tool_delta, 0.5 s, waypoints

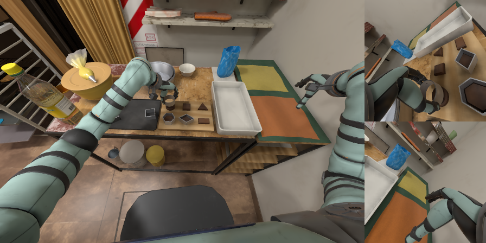R 425 305 322, 6 99 15, 36 -17 92, 81, tips 13 -10 103, 18 89 104, 3 90 105. L -54 421 407, -1 100 0, -81 -1 -59, 48, tips 13 -8 105, 18 -68 105, 3 -68 106. Base. Camera 497, 1 83 56, 100 -1 0

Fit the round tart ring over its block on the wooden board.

R501500499t500500500i500500500 L503498514500500500485t500487499i500507499m500506499 B500500500
